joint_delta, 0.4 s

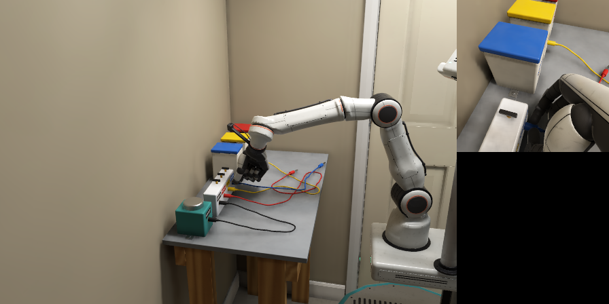R joints -14 15 89 -50 78 107, 705 60 891, 45 25 -86, -8 -95 -31, 0, tips 20 52 154, 26 81 158, 9 64 90, -14 61 80, -31 59 72. Torso joints 283. Base. Camera 282 1539 1624, 27 -89 -36, -96 -27 -4

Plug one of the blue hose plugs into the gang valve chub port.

R492488500478542517510t501490500i498511499m500499505r500500503l500499502 B500500500
